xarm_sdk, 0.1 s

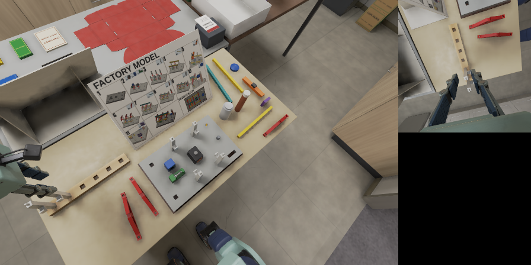R 526 167 209, 0 0 -100, -100 1 0, 38. Base. Camera 251 -55 741, 24 -32 -92, -63 -77 10
arm.set_servo_cartesian([526.3, 166.5, 208.8, -179.8, 0.2, -90.4])
arm.set_gripper_position(233)
base.move(0.0, 0.0, 0.0)

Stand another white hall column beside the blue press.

arm.set_servo_cartesian([534.9, 201.2, 193.1, -180.1, 0.6, -90.4])
base.move(0.0, -0.1, 0.0)
